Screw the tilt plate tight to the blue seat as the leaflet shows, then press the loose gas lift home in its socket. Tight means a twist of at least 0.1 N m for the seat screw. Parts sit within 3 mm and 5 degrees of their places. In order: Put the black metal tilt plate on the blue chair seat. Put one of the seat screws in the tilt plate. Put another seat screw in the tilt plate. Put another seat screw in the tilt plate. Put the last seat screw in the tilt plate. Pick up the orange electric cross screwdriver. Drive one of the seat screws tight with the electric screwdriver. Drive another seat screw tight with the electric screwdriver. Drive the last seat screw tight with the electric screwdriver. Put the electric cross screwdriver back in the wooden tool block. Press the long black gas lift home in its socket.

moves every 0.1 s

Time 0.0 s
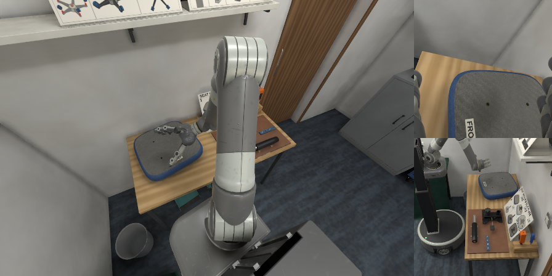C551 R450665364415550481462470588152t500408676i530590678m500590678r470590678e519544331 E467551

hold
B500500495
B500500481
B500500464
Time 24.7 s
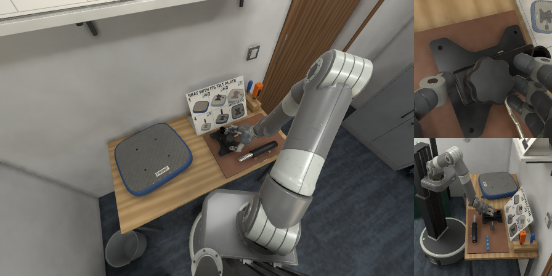C558 R540711374447582521499474597071t500452676i530546678m500546678r470546678e577562325 E505557

R500500500
Rt500504500i500496500m500496500r500496500
Rt500505500i500495500m500495500r500495500
hold
Rt500505500i500495500m500495500r500495500
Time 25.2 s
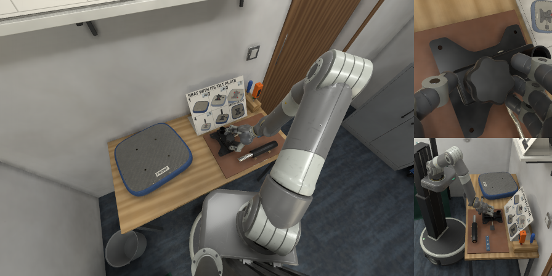C558 R540711374447582521499474597063t500455676i530542678m500542678r470542678e577562325 E505557

Rt500505500i500495500m500495500r500495500
Rt500505500i500495500m500495500r500495500
Rt500505500i500495500m500495500r500495500
Rt500505500i500495500m500501500r500495500
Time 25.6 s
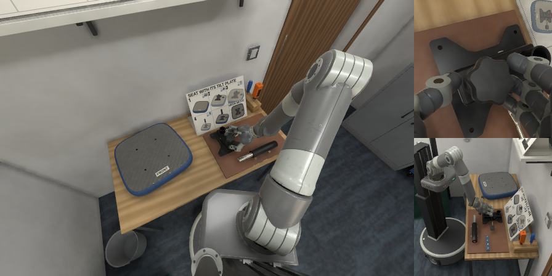C558 R540711374447582521499474597054t500460676i530537678m500538678r470537678e577562325 E505557

Rt500505500i500495500m500501500r500495500
Rt500505500i500495500r500495500
Rt500505500i500495500r500495500
Rt500505500i500495500r500495500
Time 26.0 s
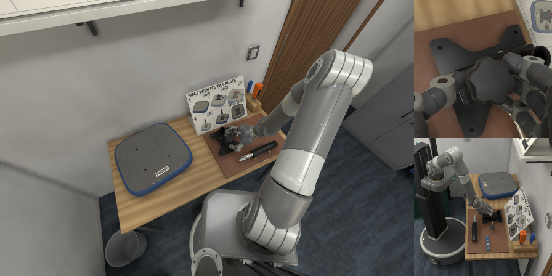C558 R540711374447582521499474597050t500466676i530532678m500539678r470531678e577562325 E505557

Rt500499500i500501500r500495500
Rt500499500i500501500r500495500
Rr500495500
Rr500496500
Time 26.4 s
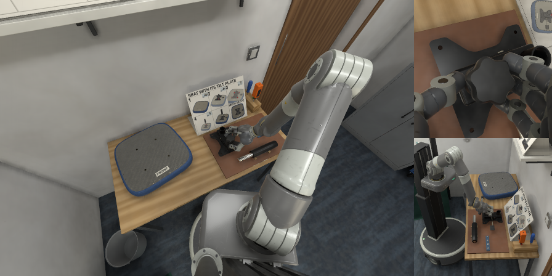C558 R540711374447582521499474597051t500465676i530532678m500539678r470525678e577562325 E505557

Rr500496500
Rr500496500
Rr500496500
Rr500496500
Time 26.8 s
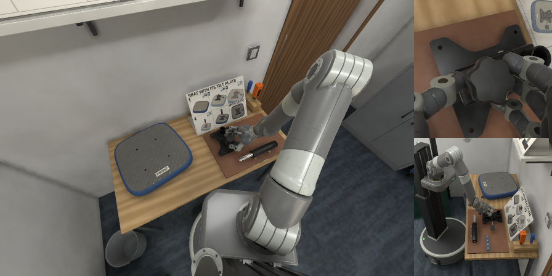C558 R540711374447582521498474597051t500465676i530532678m500539678r470521678e577562325 E505557

Rr500496500
Rr500495500
Rt500505499i500497500m500498500r500498500
Rt500516496i500491498m500492499r500493498
Rt500527491i500486496m500486497r500488495
Rt500527490i500486496m500486497r500487494
Ri500486496m500486497r500486494
Rt500527490i500485496m500486497
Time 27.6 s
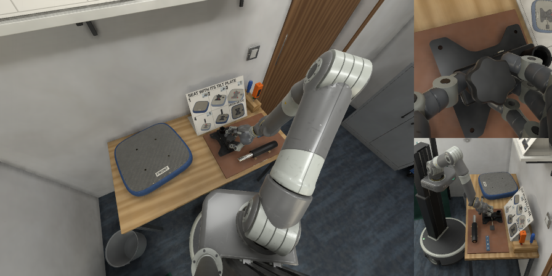C558 R540711374447582521499475597045t500469675i530530678m500537678r470517678e576562325 E505557

Rr500485494
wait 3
R500496500
R499493500
R497486500
R493479499
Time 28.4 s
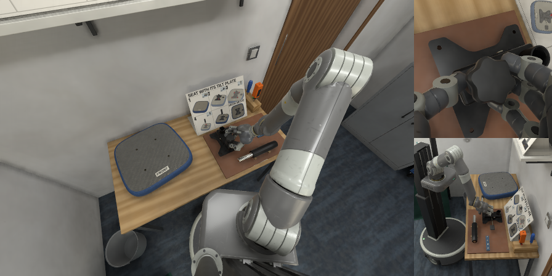C558 R539709373447582520499475597046t500469675i530530678m500538678r470517678e575560323 E505557

R483475497501499501500e484481490
R472474496501498501500m500484496r500487495
R463472495
R457473494502498501500
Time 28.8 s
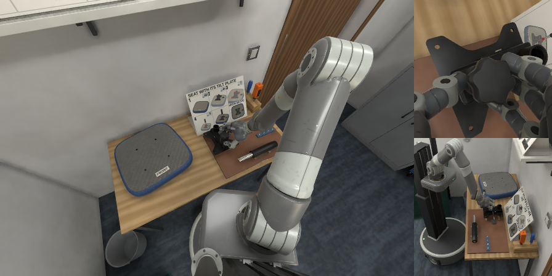C558 R528700372447583519497476597046t500469675i530531678m500538679r470516678e565552319 E505557

R452475492502497501500
R451477492502497501500
R451477493503497501500
R452477493503497502500
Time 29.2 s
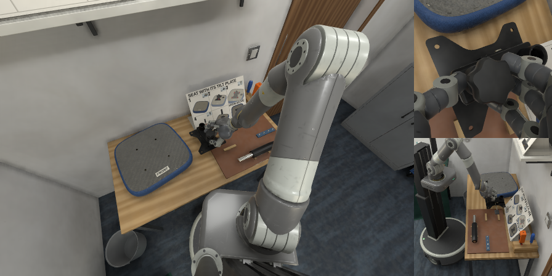C558 R506691369446583517493476597046t500469675i530531678m500538679r470516678e555545315 E505557

R452477493
R451479493502498501500
R450483494502497501500
R450487494502497502500
